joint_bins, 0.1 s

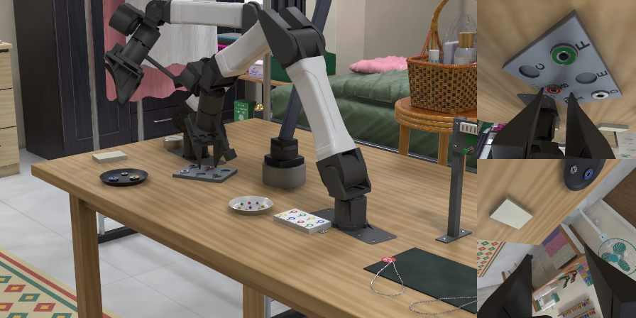R joints -44 -43 130 61 61 -5, 231 -354 156, 67 3 -74, 37 85 37, 75. L joints 82 28 94 30 78 -21, 107 -162 23, -14 -49 -86, 96 -28 0, 36. Camera 1032 1407 559, -52 -81 -28, -84 55 -1

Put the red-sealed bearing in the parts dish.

128 128 128 128 128 128 255 128 128 128 128 127 128 78
